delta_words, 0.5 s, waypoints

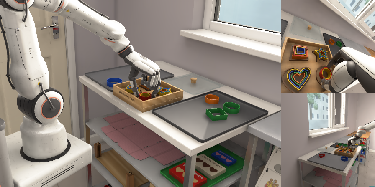R 35 492 1157, 1 100 0, 100 -1 -1, 28, tips 22 33 176, 22 100 178, 9 64 90, -14 60 80, -31 59 73. Base. Camera 1391, 1 39 92, 100 -3 0

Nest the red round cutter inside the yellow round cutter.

R down 1 near 1 open 4t500497500i500503500m500499500r500500500l501500500 B500500500
